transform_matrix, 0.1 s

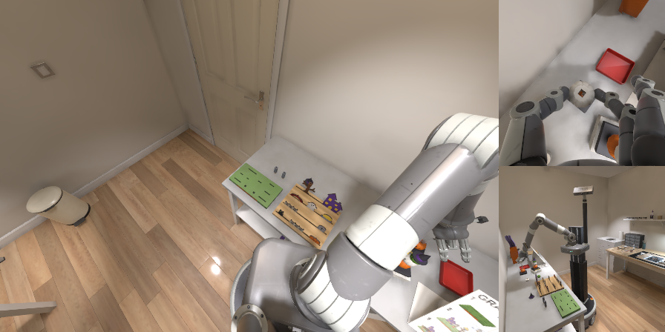R 404 -571 186, 7 -57 -82, -99 -13 0, 42, tips 0 -34 176, 30 95 177, 0 31 178, -30 95 176. Base. Camera 10 174 960, 56 14 -81, 25 -97 0
matrix: 0.112 -0.991 0.075 0.404 -0.809 -0.135 -0.573 -0.571 0.578 0.004 -0.816 0.186; gripper: 0.042; thumb: 0.000 -0.034 0.176; index: 0.030 0.095 0.177; middle: 0.000 0.031 0.178; ring: -0.030 0.095 0.176
base: 0.000 0.000 0.000

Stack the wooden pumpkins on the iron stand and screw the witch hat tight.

matrix: 0.114 -0.990 0.077 0.398 -0.809 -0.138 -0.572 -0.575 0.577 0.003 -0.817 0.178; gripper: 0.027; thumb: 0.000 -0.019 0.172; middle: 0.000 0.009 0.170
